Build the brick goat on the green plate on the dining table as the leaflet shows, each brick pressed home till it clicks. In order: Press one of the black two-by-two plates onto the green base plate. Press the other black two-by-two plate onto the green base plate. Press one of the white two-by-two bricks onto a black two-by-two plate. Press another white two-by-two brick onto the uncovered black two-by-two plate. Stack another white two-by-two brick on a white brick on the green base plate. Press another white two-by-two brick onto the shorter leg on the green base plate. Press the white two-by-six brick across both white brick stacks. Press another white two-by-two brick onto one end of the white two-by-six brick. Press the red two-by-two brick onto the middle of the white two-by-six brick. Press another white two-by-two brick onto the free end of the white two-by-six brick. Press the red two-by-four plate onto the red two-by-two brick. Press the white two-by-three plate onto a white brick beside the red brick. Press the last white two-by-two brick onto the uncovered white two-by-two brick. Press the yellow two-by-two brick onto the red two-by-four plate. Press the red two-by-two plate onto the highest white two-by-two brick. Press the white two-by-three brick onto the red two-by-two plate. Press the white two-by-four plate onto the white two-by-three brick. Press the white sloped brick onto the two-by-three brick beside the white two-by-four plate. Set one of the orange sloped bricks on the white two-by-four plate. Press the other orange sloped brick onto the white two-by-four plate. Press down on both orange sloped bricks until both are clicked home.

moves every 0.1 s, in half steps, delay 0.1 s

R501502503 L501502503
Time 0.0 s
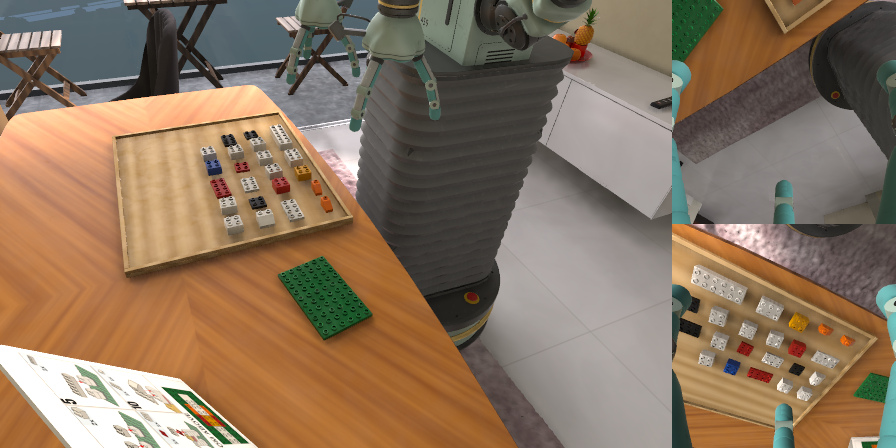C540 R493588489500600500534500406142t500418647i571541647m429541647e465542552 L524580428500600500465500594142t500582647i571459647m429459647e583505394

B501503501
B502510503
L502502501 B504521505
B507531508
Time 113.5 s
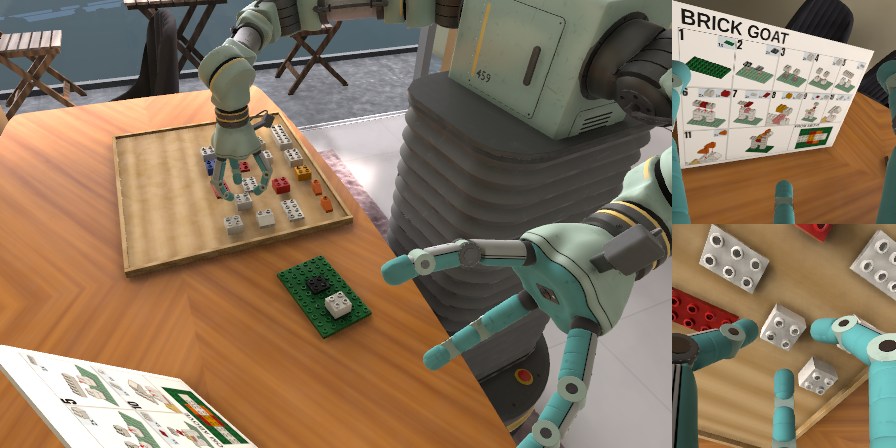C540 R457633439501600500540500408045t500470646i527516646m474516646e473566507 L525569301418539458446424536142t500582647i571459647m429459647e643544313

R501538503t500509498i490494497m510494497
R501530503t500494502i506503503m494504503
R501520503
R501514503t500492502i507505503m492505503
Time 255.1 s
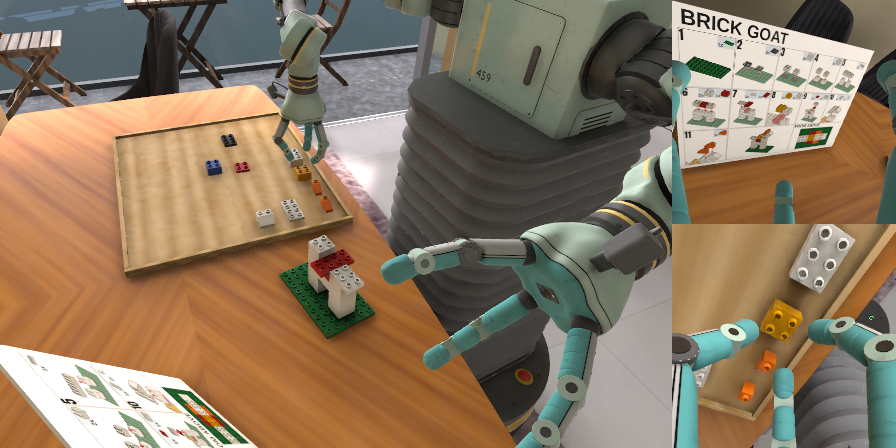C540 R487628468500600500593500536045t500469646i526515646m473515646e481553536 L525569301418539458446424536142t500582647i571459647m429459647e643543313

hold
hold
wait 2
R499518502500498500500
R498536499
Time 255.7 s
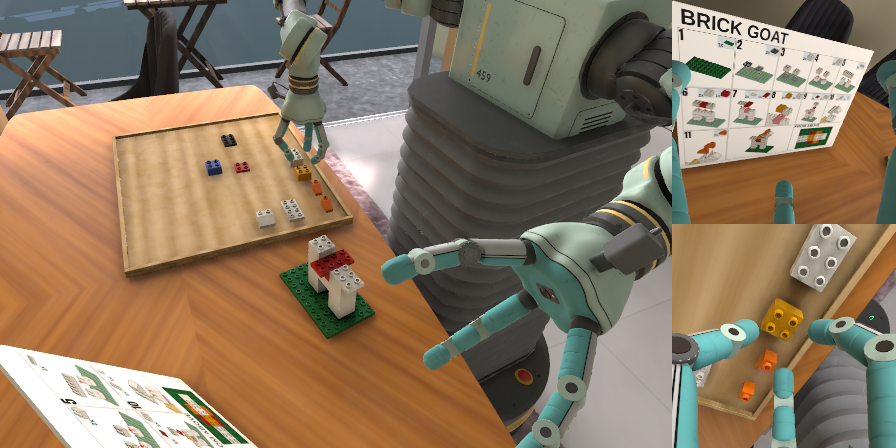C540 R487628468500600500593500536045t500469646i526515646m473515646e480553536 L525569301418539458446424536142t500582647i571459647m429459647e643543313

R498552499
R500554500
R499546502
R501536503e497508492
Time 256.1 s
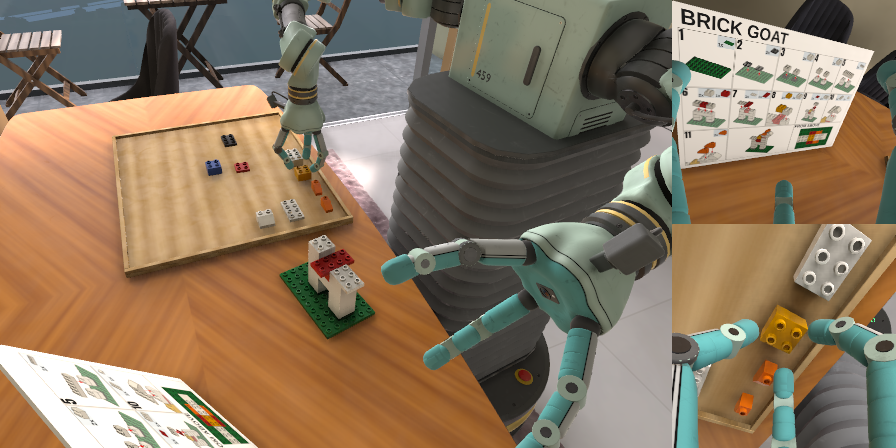C540 R487635468500600500593500537045t500469646i526515646m473515646e480556534 L525569301418539458446424536142t500582647i571459647m429459647e643543313

hold
hold
hold
hold
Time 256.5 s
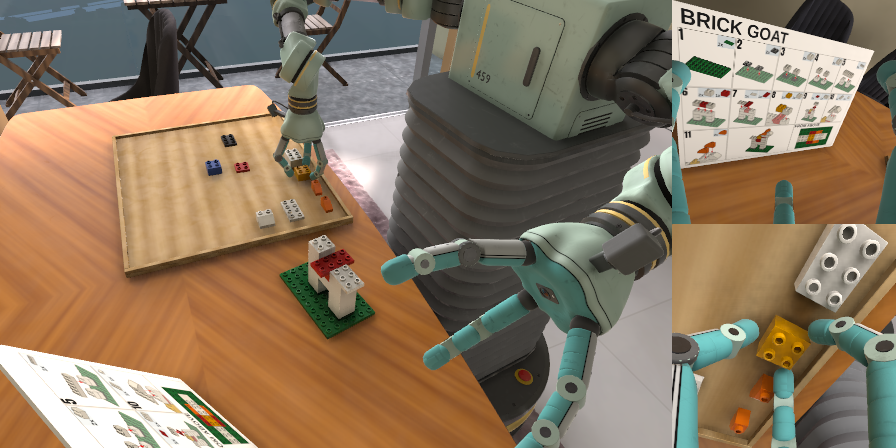C540 R486639468500600500593500537045t500469646i526515646m473515646e480558534 L525569301418539458446424536142t500582647i571459647m429459647e643544314

Rt500503500i497498500m503499500
Rt500504500
Rt500504500i496498500
Rt500504500i496498500m503498500
Rt500504500m503498500
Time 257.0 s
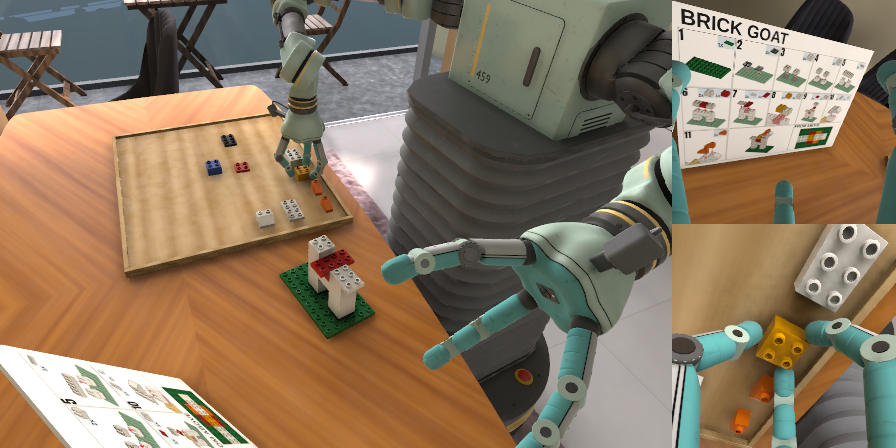C540 R486639468500600500593500537039t500472646i524513646m476514646e480558534 L525569301418539458446424536142t500582647i571459647m429459647e643544314

Rt500504500i499500500
Rt500502500i501501500m499501500
Rt500504498i493496497m506497497
Rt500509496i486492494m513493494
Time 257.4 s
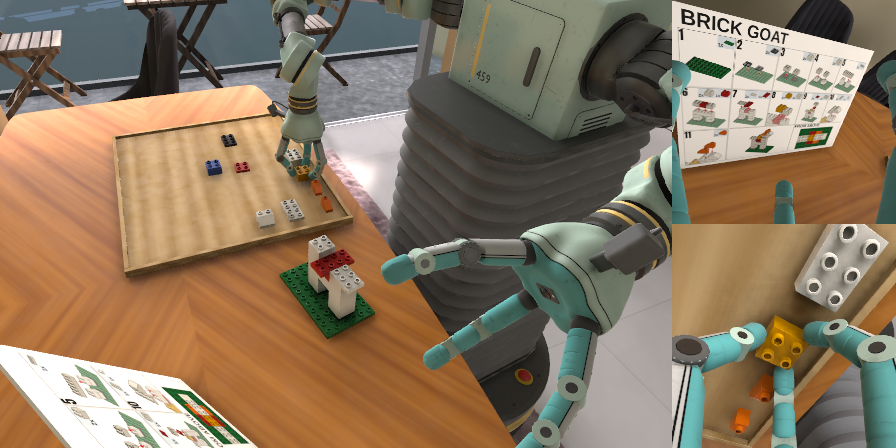C540 R486639468500600500593500537035t500476647i523513647m477513647e480558534 L525569301418539458446424536142t500582647i571459647m429459647e643544313

Rt500513495i481489491m518489492
Rm517491493
Rt500510496i483494493m518491493
Rm518491492
